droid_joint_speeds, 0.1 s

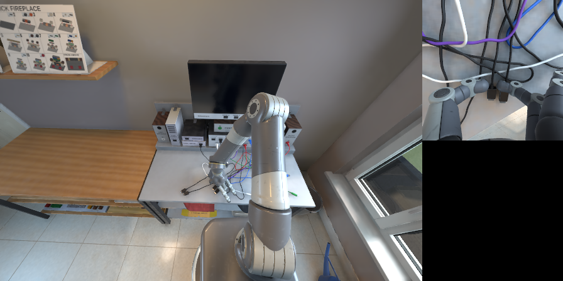R joints 10 51 26 127 -86 27 -143, 443 91 12, 2 -4 -100, -74 -67 2, 14, tips 0 -20 158, 30 123 159, 0 18 160, -30 124 157. Torso joints 812. Base. Camera 20 153 920, 68 -3 -74, -4 -100 0

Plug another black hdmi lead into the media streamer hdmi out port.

[0.00, 0.00, 0.00, -0.01, 0.01, 0.01, -0.01, 0.90, 0.000, 0.000, 0.000, 0.000, 0.000, 0.000, 0.000, 0.000, 0.000, 0.000, 0.000, 0.000, 0.000, 0.000, 0.000, 0.00]
